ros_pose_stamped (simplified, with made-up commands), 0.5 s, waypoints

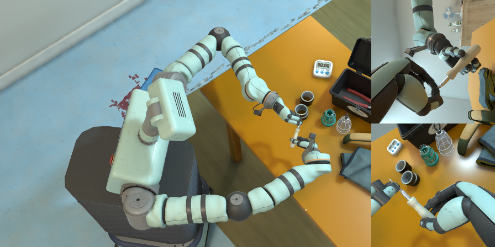R 598 126 850, -77 51 -39, 61 40 -69, 11, tips 13 24 105, 21 47 105, 5 48 105. L 614 178 897, 87 -3 -49, -29 77 -56, 0, tips 15 -33 91, 16 -42 91, 5 -38 52. Camera 590 -672 2479, -21 44 -87, 97 18 -14
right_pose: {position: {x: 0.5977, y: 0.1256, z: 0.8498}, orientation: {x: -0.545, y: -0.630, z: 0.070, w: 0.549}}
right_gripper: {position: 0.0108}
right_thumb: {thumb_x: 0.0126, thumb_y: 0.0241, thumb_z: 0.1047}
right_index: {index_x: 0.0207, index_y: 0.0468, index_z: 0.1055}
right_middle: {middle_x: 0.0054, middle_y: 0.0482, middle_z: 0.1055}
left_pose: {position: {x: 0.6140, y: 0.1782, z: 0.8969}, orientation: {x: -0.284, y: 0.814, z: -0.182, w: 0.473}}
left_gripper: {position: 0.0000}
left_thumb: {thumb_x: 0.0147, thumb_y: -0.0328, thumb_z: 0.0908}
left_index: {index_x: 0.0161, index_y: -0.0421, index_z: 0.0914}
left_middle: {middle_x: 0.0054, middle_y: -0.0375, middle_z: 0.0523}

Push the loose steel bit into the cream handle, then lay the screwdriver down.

right_pose: {position: {x: 0.5975, y: 0.1262, z: 0.8506}, orientation: {x: -0.544, y: -0.630, z: 0.070, w: 0.549}}
right_gripper: {position: 0.0000}
right_thumb: {thumb_x: 0.0143, thumb_y: 0.0393, thumb_z: 0.0998}
right_index: {index_x: 0.0192, index_y: 0.0408, index_z: 0.1033}
right_middle: {middle_x: 0.0045, middle_y: 0.0410, middle_z: 0.1025}
left_pose: {position: {x: 0.6139, y: 0.1789, z: 0.8947}, orientation: {x: -0.341, y: 0.831, z: -0.125, w: 0.422}}
left_thumb: {thumb_x: 0.0171, thumb_y: -0.0475, thumb_z: 0.0822}
left_index: {index_x: 0.0197, index_y: -0.0283, index_z: 0.0797}
left_middle: {middle_x: 0.0053, middle_y: -0.0376, middle_z: 0.0523}
